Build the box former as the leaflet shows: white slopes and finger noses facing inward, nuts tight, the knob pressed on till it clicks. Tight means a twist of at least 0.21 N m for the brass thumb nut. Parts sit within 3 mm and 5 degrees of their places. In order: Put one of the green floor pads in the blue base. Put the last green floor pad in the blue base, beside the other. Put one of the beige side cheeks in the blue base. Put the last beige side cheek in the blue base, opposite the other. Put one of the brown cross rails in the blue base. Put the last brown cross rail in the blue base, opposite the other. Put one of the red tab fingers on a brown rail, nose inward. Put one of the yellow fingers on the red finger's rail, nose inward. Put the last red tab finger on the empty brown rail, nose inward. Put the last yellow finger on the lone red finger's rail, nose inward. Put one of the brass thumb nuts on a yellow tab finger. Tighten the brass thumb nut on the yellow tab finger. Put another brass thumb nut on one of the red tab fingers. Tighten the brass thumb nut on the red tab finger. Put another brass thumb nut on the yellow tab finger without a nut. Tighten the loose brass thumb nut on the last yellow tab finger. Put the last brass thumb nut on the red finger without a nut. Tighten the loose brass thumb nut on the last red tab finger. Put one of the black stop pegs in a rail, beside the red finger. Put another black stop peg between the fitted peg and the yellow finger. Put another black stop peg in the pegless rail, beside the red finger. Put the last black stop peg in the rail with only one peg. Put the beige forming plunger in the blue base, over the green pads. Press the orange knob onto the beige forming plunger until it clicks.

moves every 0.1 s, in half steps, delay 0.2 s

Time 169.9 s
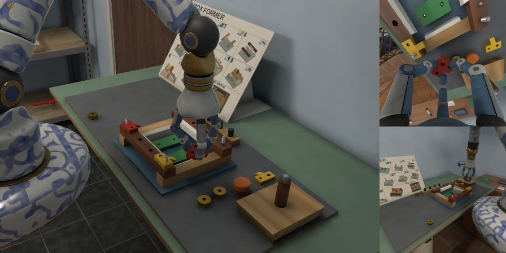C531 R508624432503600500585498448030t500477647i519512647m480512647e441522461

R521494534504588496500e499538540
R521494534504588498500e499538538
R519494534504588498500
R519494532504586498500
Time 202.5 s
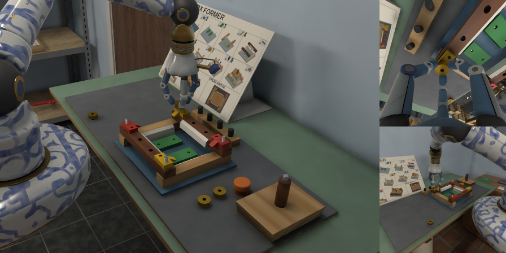C531 R496630496499600502430501428028t500479647i517512646m478513647e418548489

R498500500502390498500t500497500i502500500m501499500e509472485
R498500500500388498500m502498500
R498500500500388498500t500499501m501498500
R500498500502388498500i501500500e512472479
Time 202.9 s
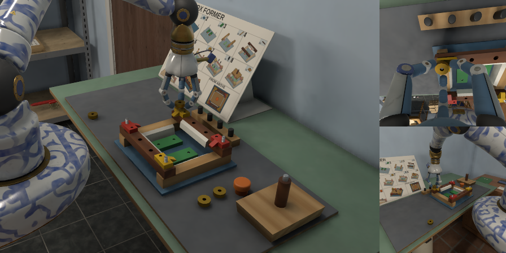C531 R495630496499600503507503400034t500476646i520513646m477515647e420542485

R500498500502390498500
R500500500500388498500
R500500498500390498500t500499500e516474479
R500500500500388498500
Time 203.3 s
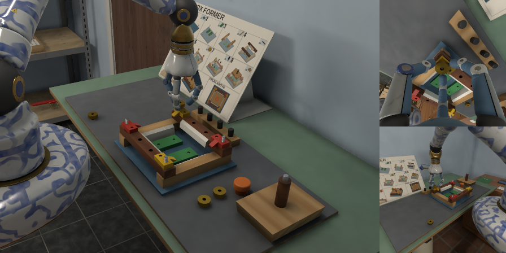C531 R495630496499600503579503439034t500475647i521513646m478513646e422536481

R498500500500388498500
R500498500500388498500e518478475
R500498500502390498500
R500500500502390498500
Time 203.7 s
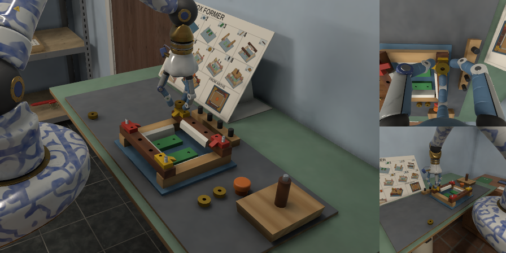C531 R495630496499600502596500528035t500474647i521513646m478513646e427529474

R500498500500390498500e520484478
R500498500500390498500
R500500500500388498500
R500500500500388498500e520486478
